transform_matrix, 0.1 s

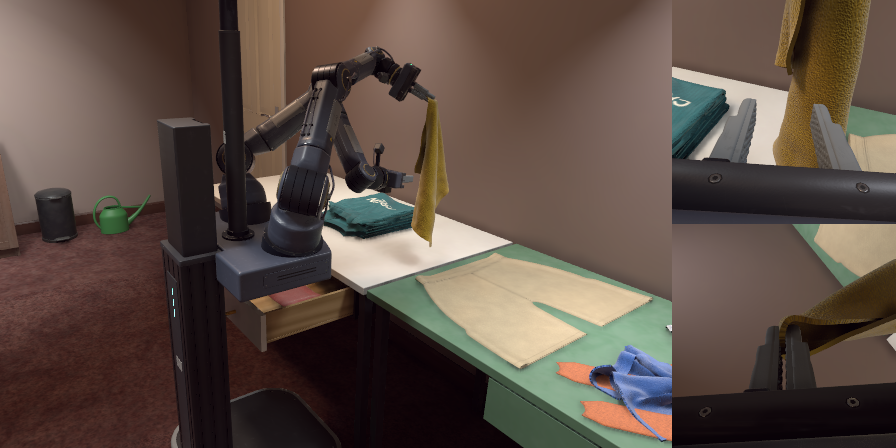R 612 -51 1325, 48 -74 -47, -26 39 -88, 3. L 514 -58 1085, 95 26 -17, 26 -96 0, 43. Base. Camera -563 -1260 1491, 53 78 -33, 83 -56 2
right matrix: -0.835 -0.261 0.485 0.612 -0.550 0.392 -0.738 -0.051 0.002 -0.882 -0.470 1.325; gripper: 0.003
left matrix: 0.166 0.264 0.950 0.514 0.043 -0.964 0.261 -0.058 0.985 -0.003 -0.172 1.085; gripper: 0.043
base: 0.000 0.000 0.000

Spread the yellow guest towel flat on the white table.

right matrix: -0.836 -0.259 0.485 0.612 -0.549 0.392 -0.738 -0.050 0.001 -0.883 -0.470 1.325; gripper: 0.000
left matrix: 0.145 0.274 0.951 0.531 0.038 -0.962 0.271 -0.050 0.989 -0.003 -0.150 1.087; gripper: 0.040
